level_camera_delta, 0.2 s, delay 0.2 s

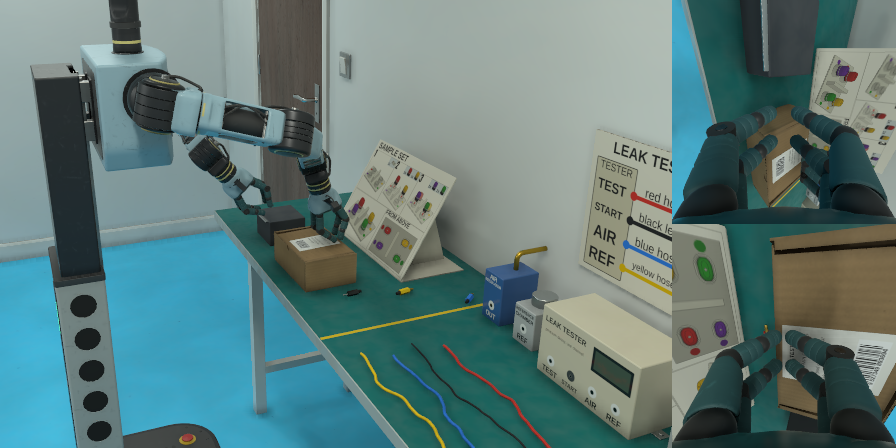R -1 731 1819, 26 96 12, -87 29 -40, 2, tips 19 -10 131, 19 9 130, -19 9 131, -19 -10 131. L -196 685 1915, 62 73 28, 66 -68 32, 14, tips 19 15 131, 19 -15 131, -19 -15 131, -19 15 131. Base. Camera 831, 0 36 93, 100 -1 0

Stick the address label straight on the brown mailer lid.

R461506481500500500501i500501500m500502501r500500500 L500500501500500500500t500500500i500500500m500501500r500500499 B500500500
